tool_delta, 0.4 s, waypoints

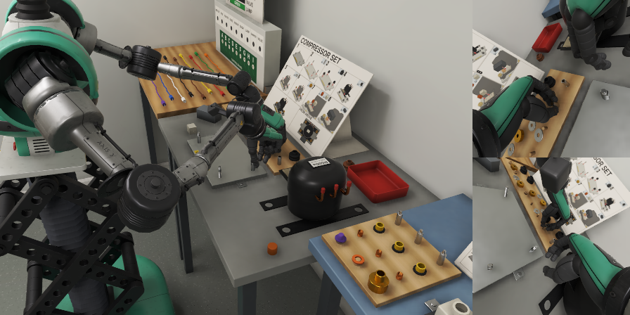R 61 606 914, 0 100 0, 56 0 83, 17, tips 16 31 124, 24 63 125, 6 63 125, -10 40 66, -21 39 60. L 103 647 1051, 0 100 1, -97 -1 25, 6, tips 15 -36 124, 24 -59 126, 7 -57 126, -10 -40 66, -22 -39 59. Base. Camera 1485, 0 55 84, 100 1 0

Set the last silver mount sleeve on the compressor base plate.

R500504499500500504506t499497500i500503500m500503500r500500500l500500500 L494510466500500500494t501493498i499507498m499506498r500500497l501499497 B500500500
